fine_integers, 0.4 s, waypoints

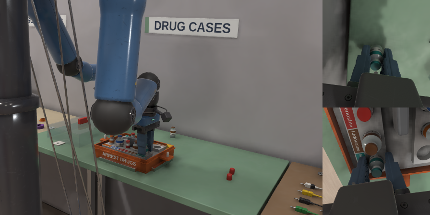R 288 -117 61, 0 0 -100, 100 10 0, 29. L 581 340 28, 1 0 -100, -100 -10 -1, 21. Base. Camera -490 -747 449, 78 58 -23, 60 -80 5
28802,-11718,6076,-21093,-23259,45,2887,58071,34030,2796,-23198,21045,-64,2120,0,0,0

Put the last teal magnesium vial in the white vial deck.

28802,-11718,7076,-21110,-23272,21,2886,57911,33910,3996,-23229,21056,-80,1493,2,3,2
